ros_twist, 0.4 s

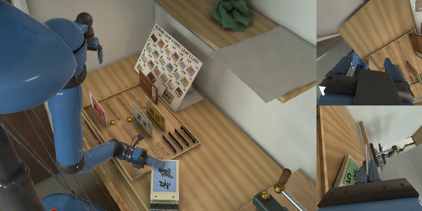R 267 -441 895, 10 -99 -5, -16 -7 98, 9. L 596 125 1026, 0 0 -100, 26 -96 0, 94. Base. Camera -505 -810 2136, 62 31 -72, 46 -89 1

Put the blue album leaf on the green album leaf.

right_twist: {linear: {x: -0.029, y: -0.011, z: -0.001}, angular: {x: -0.01, y: 0.02, z: 0.02}}
right_gripper: {position: 0.000}
left_twist: {linear: {x: 0.000, y: 0.000, z: 0.000}, angular: {x: 0.00, y: 0.00, z: 0.00}}
left_gripper: {position: 0.094}
cmd_vel: {linear: {x: 0.000, y: 0.000}, angular: {z: 0.000}}
